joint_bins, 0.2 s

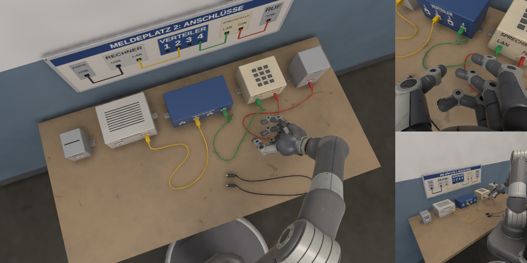R joints 67 30 -3 105 -108 -70 172, 421 -438 943, 63 23 -74, 26 -96 -8, 17, tips 0 -43 176, 30 29 179, 0 -2 169, -30 -25 119. Torso joints 693. Base. Camera 346 -74 2025, 20 -14 -97, -56 -83 1

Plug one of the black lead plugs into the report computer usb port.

96 133 89 122 140 92 127 29 128 128 128 128 128 128 128 128 128 128 128 128 129 128 128 128
